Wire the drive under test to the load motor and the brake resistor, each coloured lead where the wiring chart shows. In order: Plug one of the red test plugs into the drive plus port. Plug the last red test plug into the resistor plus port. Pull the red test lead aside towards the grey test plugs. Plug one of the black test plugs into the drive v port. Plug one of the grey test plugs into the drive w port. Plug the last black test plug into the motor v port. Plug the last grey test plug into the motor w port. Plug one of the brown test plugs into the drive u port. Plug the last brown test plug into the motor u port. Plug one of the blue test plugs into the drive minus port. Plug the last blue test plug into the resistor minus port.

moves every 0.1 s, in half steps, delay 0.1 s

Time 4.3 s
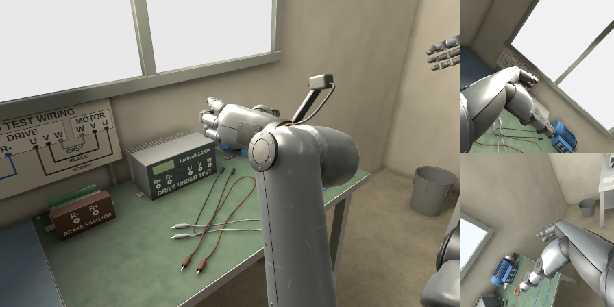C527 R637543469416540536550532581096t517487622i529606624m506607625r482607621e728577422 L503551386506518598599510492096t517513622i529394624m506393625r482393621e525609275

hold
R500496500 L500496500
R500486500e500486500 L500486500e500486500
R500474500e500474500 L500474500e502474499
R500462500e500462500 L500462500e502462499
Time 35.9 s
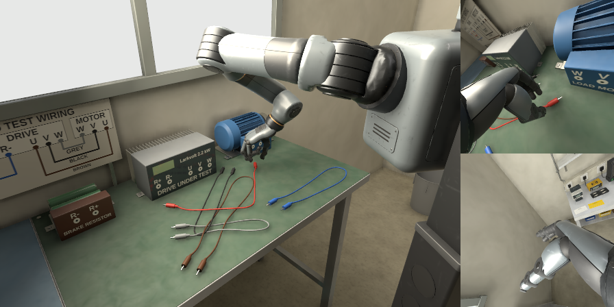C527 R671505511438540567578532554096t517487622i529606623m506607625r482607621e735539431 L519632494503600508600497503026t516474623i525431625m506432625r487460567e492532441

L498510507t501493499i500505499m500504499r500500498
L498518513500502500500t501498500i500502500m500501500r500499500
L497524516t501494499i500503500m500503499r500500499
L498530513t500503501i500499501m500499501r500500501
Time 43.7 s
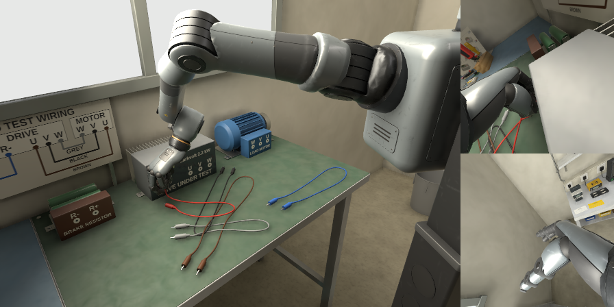C527 R671505511438540567578532554096t517487622i529606623m506607625r482607621e735539431 L444632449494599508570499571004t516463623i524442625m506443623r486457557e483523403

L488500515508500493500
L487500516511502490500
L487502516514502486500
L490502512515502484500
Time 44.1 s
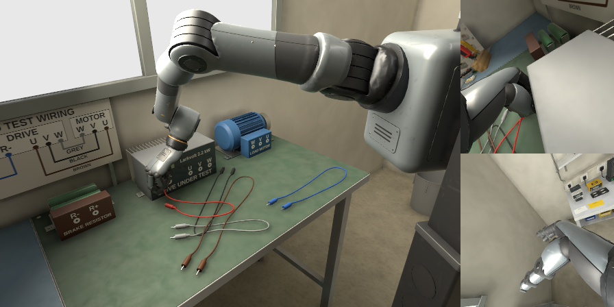C527 R672505511438540567578532554096t517487622i529606623m506607625r482607621e735539431 L442632450500599512570491571004t516463623i524442625m506442624r486457556e483522401

L494500513510502492500
L495500515501500504500
R498502505 L498502518493500511500
L499502520489502517500t507473488m500513493
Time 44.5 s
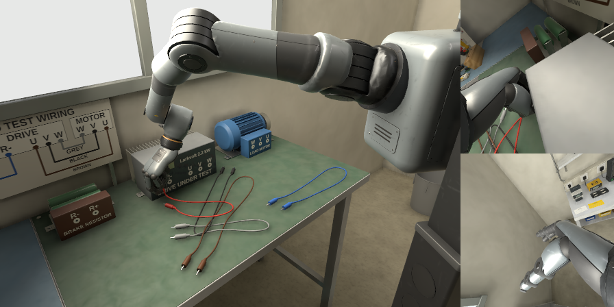C527 R672504510438540567578532554096t517487622i529606623m506607625r482607621e735540431 L442632450503599515569487571003t515462623i524442625m506442624r486457556e483522401

L496502518490502514500t507478491i499514495m500511494r500500501
L495504517493502511500t506484494i499512496m500510495r500501501
Lt505489496i499509497m500508496r500501502
R494500506 Lt505494498i499506498m500505497r500501503
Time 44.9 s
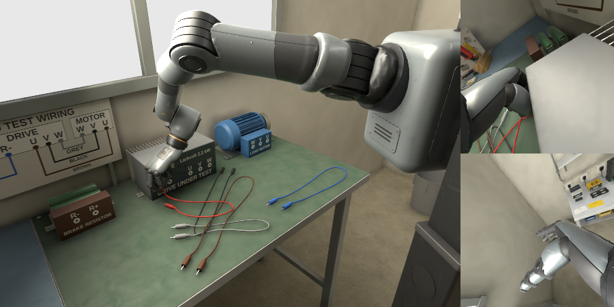C527 R672505510438540567578532554096t517487622i529606623m506607625r482607621e735540431 L442631450494600508570499571003t516462623i524443625m506442624r486457557e483523404

Lt503496499i500505498m500504498r500501504
hold
Lr500501503
Li500503499
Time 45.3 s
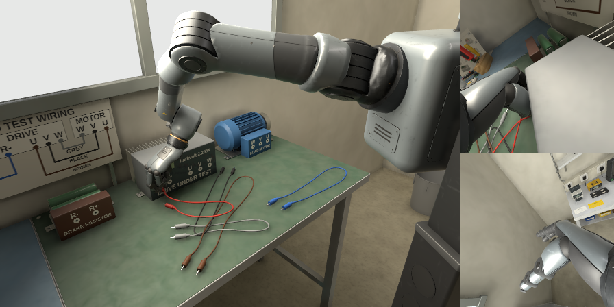C527 R672505511438540567578532554096t517487622i529606623m506607625r482607621e735539431 L442631451494599508570499571003t517463623i524444624m506442623r487459561e483523404

hold
L501506508r500500501
L502506506t502497499i500502499m500503499
L504504501t501499500i500501500m500501500
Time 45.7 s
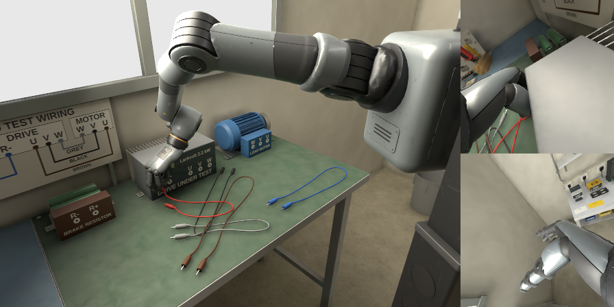C527 R672505511438540567578532554096t517487622i529606623m506607625r482607621e735539431 L442631451493599508571499571004t517462623i524443624m506442623r487459563e483523404

L508504497t500501500i500499500m500499500r500500499
L508504497t499502500i500499500m500499500
R500500500 Lt499503500i500498500m500498500
L503504497500498500500t500503500i500498500m500498500
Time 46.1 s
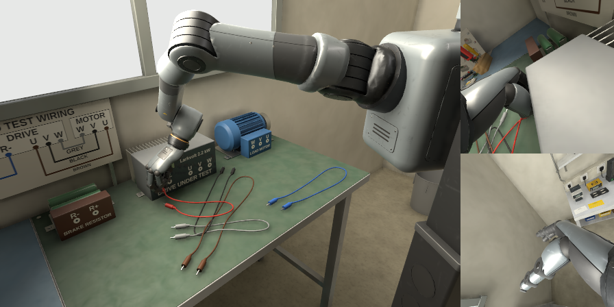C527 R671505511438540567578532553096t517487622i529606623m506607625r482607621e735539431 L443631450494599509571499571008t517464623i525441625m506439624r487459562e483523403

L503504497500496500500t500507500i501494500m500494500r500500501
L505504492500492500500i501494499m500493500r500500503
R498500501 L510504488501486502500m500496500
L515506482501476504500t500502500i500498500m500500501r500500503
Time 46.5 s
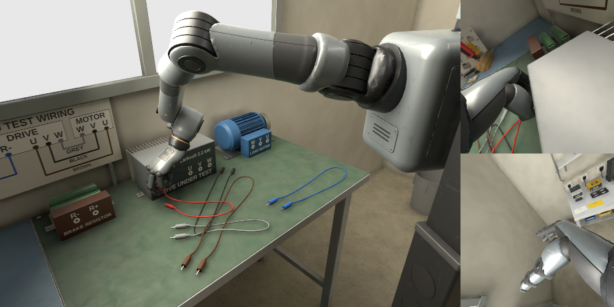C527 R671505511438540567578532553096t517487622i529606623m506607625r482607621e735539431 L444632449492599508566499575020t516471623i525435624m506433624r487459564e483523403

L517508481503472503500t500497501i500501501
L513506484503478501500t500495501i500503501m500504501
R502500499 L512504491501486502500t500495500i500504500m500505500
L507502495501492502500t500494500i499506500m500506500
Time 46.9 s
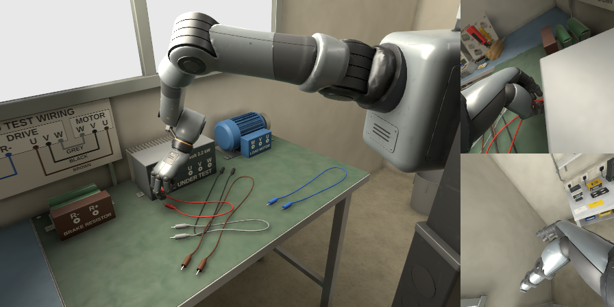C527 R671505511438540567578532554096t517487622i529606623m506607625r482607621e735539431 L447633445489599509553499585014t517467624i525437625m506436625r487459566e483524404

L502502499t500494500i499506500m500506500
Lt500495500i499506500m500506500
Lt500494500i499506500m500506500
Lt500494499i499506499m500507499
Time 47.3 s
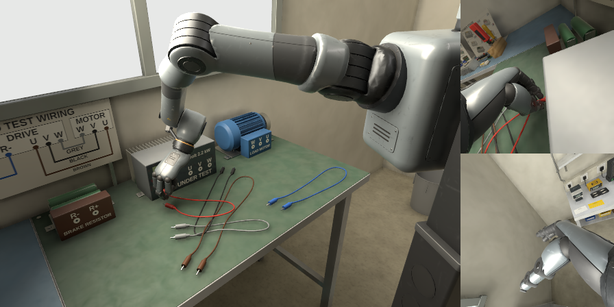C527 R671505511438540567578532554096t517487622i529606623m506607625r482607621e735539431 L447634445489599509552499585001t516461624i524444625m506443626r487459566e483524404

Lt501499499i499507499m500507499
Li499507499m500507499
L499500504i500502499m500507499
L497500510t501491498i500505498m500504498
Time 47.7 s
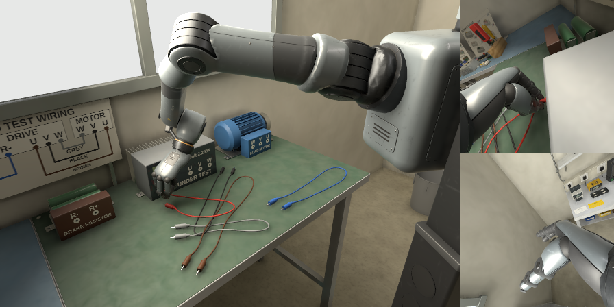C527 R671505511438540567578532554096t517487622i529606623m506607625r482607621e735540431 L447634445489599508552499585000t516463624i524447626m506448626r487459566e483524404

L495498515t503478492i499510495m500508494r500500498
L491498516500500500500t505467485i499517492m500513490r500500497
L488496519t506466483i498519491m500516490
L487496522503500497500m500515491r500500497
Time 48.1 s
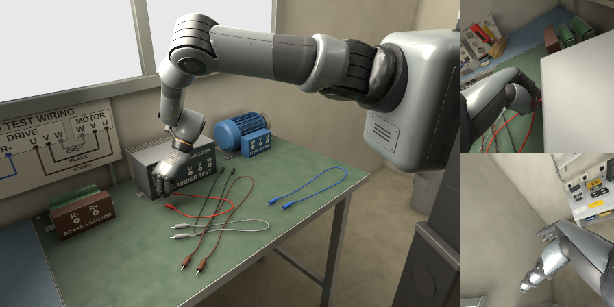C527 R671505511438540567578532554096t517487622i529606623m506607625r482607621e735540431 L446634446489599507552499586000t514457623i524446625m506449624r487459564e483524405

L485496524509502495500r500500497
L485496524514502491500
R499502504 L484496525517502488500r500500497
hold
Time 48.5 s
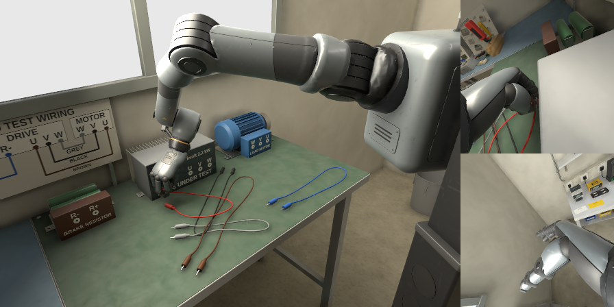C527 R672504510438540567578532554096t517487622i529606623m506607625r482607621e735540431 L446634447497599513551490585000t513457622i524446625m506449624r487459560e483524403

Lr500499497
L488494526498502507500
L490492525492502514500r500499498
L490492525493502515500r500499499
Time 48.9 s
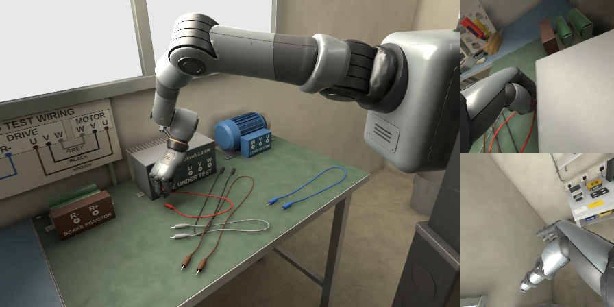C527 R672504510438540567578532554096t517487622i529606623m506607625r482607621e735540431 L446634447493599509552496586000t513456622i524445625m506449624r487458557e483524405

L490492525496502512500
hold
R496502506
L487492522
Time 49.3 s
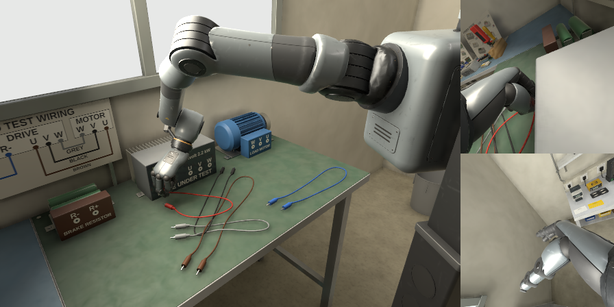C527 R672504510438540567578532554096t517487622i529606623m506607625r482607621e735540431 L446634447490599507552499586000t513456622i524445625m506449624r486458557e483525407

R496502508
hold
hold
L490492521
L495492517
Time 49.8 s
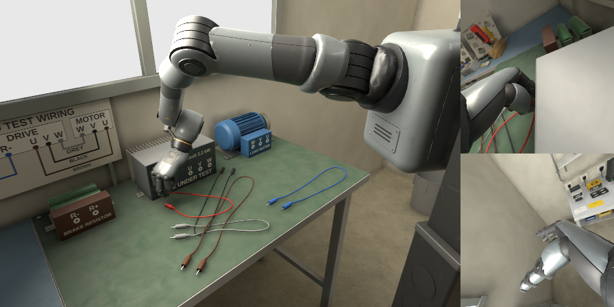C527 R672505510438540567578532554096t517487622i529606623m506607625r482607621e735540431 L446634447490599507552499586000t513456622i524445625m506449624r486458557e483525407

L500494511
L504494505
L506494506
L506496506
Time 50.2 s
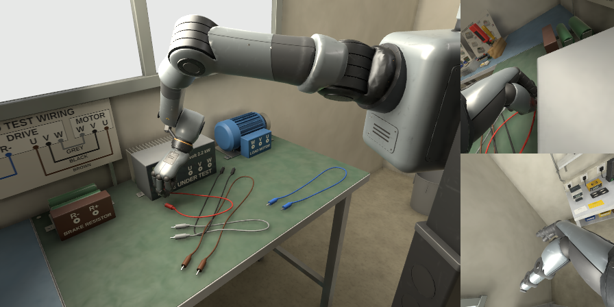C527 R671505511438540568578532553096t517487622i529606623m506607625r482607621e735540431 L446634447489599508552499585000t514456622i524445625m506449624r486458557e483524405

R503500501 L503496508500500500500
R501500502 L498496511
L495496517
L492496520
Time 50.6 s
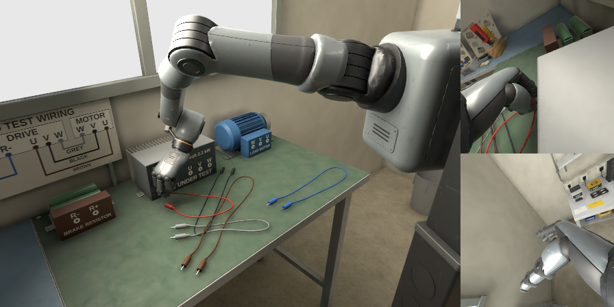C527 R671505511438540568578532553096t517487622i529606623m506607625r482607621e735539431 L446634447490599507552499586000t514456622i524445625m506449624r486458557e483525406

L489496521504502499500
R501500502 L485496524508502497500
L485494524514502491500
R498502505 L485494523517502488500
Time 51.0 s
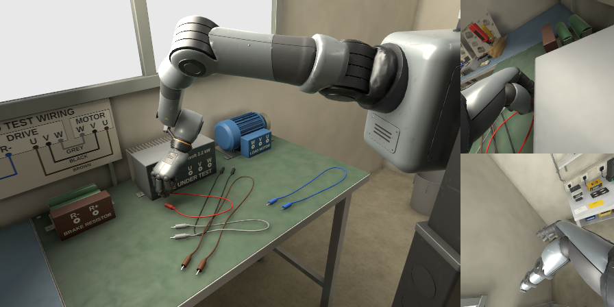C527 R671504510438540567578532554096t517487622i529606623m506607625r482607621e735539431 L446635447492599509551496586000t514456622i524445625m506449624r486458557e483525405

R498502505 L485494524514502491500
L486494526
L487494528498502507500
L488494530493504515500
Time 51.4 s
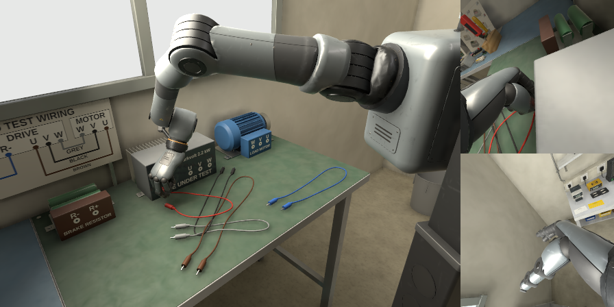C527 R672504510438539567578532554096t517487622i529606623m506607625r482607621e735540431 L446635447497599512551491586000t514456622i524445625m506449624r486458557e483525405

L488494530493504515500
L488492530496502512500
R496502508 L487492528
hold
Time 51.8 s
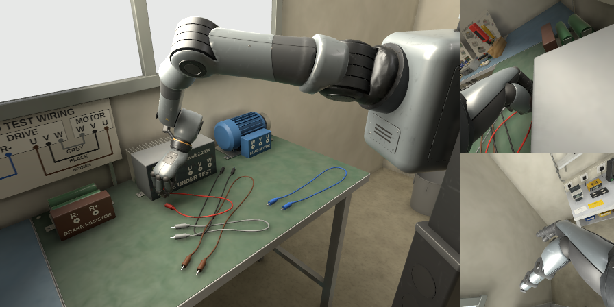C527 R672504510438540567578532554096t517487622i529606623m506607625r482607621e735540431 L445635448490599506551500586000t514456622i524445625m506449624r486458557e483526408

hold
L489492523
L494494519
L498494511
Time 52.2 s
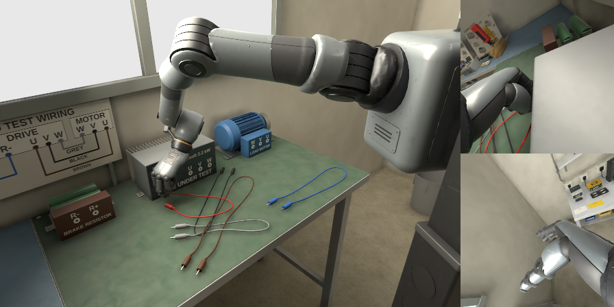C527 R672504510438540567578532554096t517487622i529606623m506607625r482607621e735540431 L446635447489599507551500586000t514455622i524445625m506449624r486458557e483526407

L504496505t507472485
R498502505 L504496501t505482491i499512494m500508495r500501502
L504496499t503502499i500499498m500495499r500502506
L504496501t502516502i501489500m500486501r500502507
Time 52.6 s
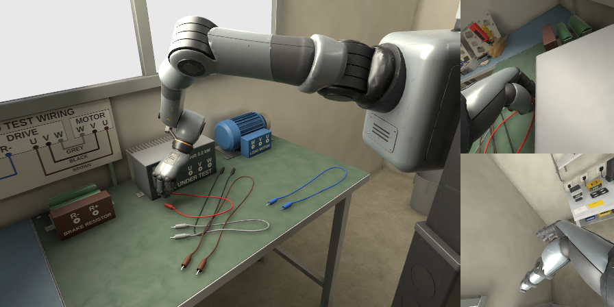C527 R671505511438540568578532553096t517487622i529606623m506607625r482607621e735539431 L446635447489599508552499585000t515455621i524445625m506447623r487459559e483525406

R503500501 L504494499t502520502i501488500m500485501r500501506
R500500500 L501492496t500521502i501489500m500486501r500500505
L500492494t500508501i500496500m500494501
L502486493t500501500m500499500
